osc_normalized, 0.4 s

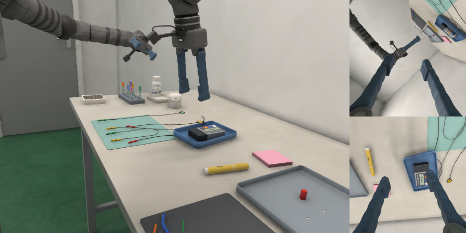R 596 39 175, 18 6 -98, -34 94 -1, 80. L 495 440 250, 8 -99 -12, 83 13 -54, 60. Camera 411 -622 320, 19 93 -31, 98 -19 5

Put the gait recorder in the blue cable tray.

[-0.008, -0.012, 0.006, 0.000, 0.000, 0.000, -0.28, 0.000, 0.000, 0.000, 0.000, 0.000, 0.000, 0.03]
